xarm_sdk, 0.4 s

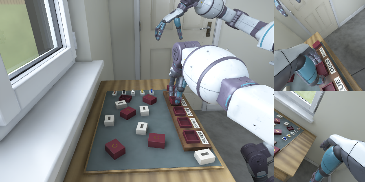R 589 -512 264, 0 0 -100, 100 0 0, 119, tips 21 -14 152, 30 130 154, 6 130 155. L 634 -103 60, 9 9 -99, 1 100 9, 51, tips 22 -22 153, 33 -93 155, 9 -92 155. Base. Camera 843 619 452, -4 -90 -44, -100 5 -1
right.set_servo_cartesian([589.0, -512.2, 264.4, 180.0, 0.0, 90.0])
right.set_gripper_position(850)
right.move_thumb(21.3, -13.6, 151.9)
right.move_index(29.9, 129.6, 153.6)
right.move_middle(5.8, 130.3, 154.5)
left.set_servo_cartesian([634.1, -102.8, 59.8, 174.9, 4.9, 178.8])
left.set_gripper_position(362)
left.move_thumb(21.5, -21.6, 153.2)
left.move_index(33.3, -92.9, 154.9)
left.move_middle(9.2, -92.5, 154.8)
base.move(0.0, 0.0, 0.0)

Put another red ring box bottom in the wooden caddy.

right.set_servo_cartesian([589.1, -512.3, 264.6, 180.0, 0.0, 90.0])
right.move_thumb(21.2, -13.5, 151.9)
right.move_index(30.0, 129.5, 153.6)
left.set_servo_cartesian([634.3, -104.0, 54.4, 177.5, 1.7, 178.9])
left.set_gripper_position(259)
left.move_thumb(22.4, -38.7, 150.2)
left.move_index(32.5, -83.4, 153.6)
left.move_middle(8.9, -82.9, 152.5)
base.move(0.2, 0.1, 0.0)
